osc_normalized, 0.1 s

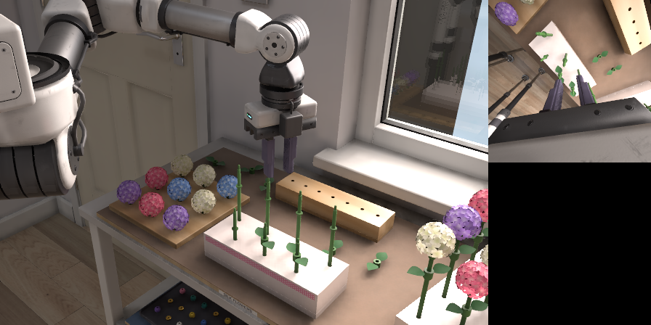R 630 -17 975, 0 0 -100, 98 -21 0, 27. Base. Camera 120 -595 1408, 53 70 -48, 80 -60 0

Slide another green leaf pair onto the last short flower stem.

[0.048, 0.136, -0.036, -0.001, -0.001, 0.043, 0.51, 0.000, 0.000, 0.000]
